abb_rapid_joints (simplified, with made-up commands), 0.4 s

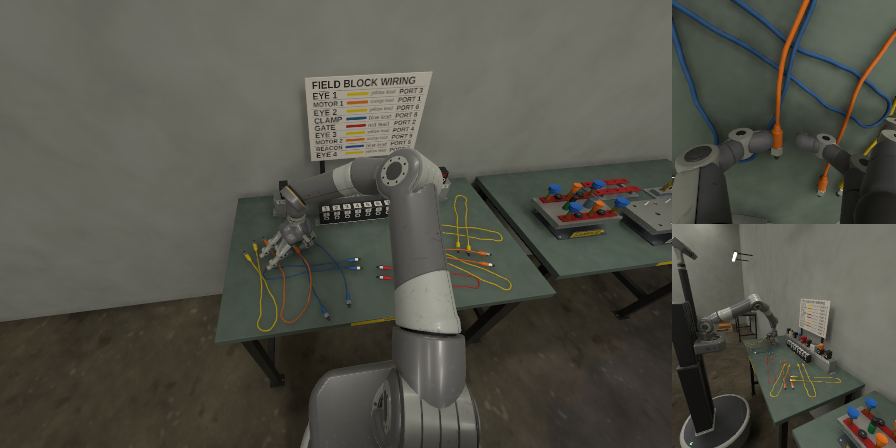R joints 13 60 46 89 -59 56 -86, 641 217 11, -1 13 -99, -45 89 12, 25, tips 0 -25 158, 30 125 157, 0 23 160, -30 125 157. Torso joints 796. Base. Head -8 47. Camera 19 146 815, 67 -9 -73, -14 -99 0
MoveAbsJ [13.4,60.4,46.0,89.0,-59.2,56.2,-85.6], v10, fine, tool0;
g_MoveTo 24.5;
Set_thumb [0.0,-25.2,157.8];
Set_index [30.3,124.6,157.1];
Set_middle [0.0,22.6,160.4];
Set_ring [-30.3,125.0,156.6];
Set_torso [796.1];
Set_base [0.0,0.0,0.0];
Set_head [-7.9,47.1];

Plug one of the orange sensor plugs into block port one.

MoveAbsJ [12.6,60.8,45.6,89.3,-59.4,55.2,-84.2], v20, fine, tool0;
g_MoveTo 24.4;
Set_thumb [0.0,-25.3,157.9];
Set_index [30.3,124.6,157.4];
Set_middle [0.0,22.5,160.4];
Set_ring [-30.3,125.6,155.9];
Set_base [-0.1,0.0,0.0];
